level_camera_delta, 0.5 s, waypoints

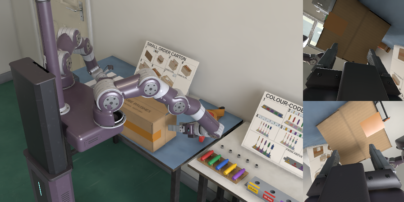R 126 1123 1523, -75 33 57, -66 -33 -68, 80. L -192 1122 1816, 62 33 -72, 64 33 70, 80. Base. Camera 2014, 0 54 84, 100 0 0

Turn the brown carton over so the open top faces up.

R481473493477520563500 L494474483436480519500 B500500500
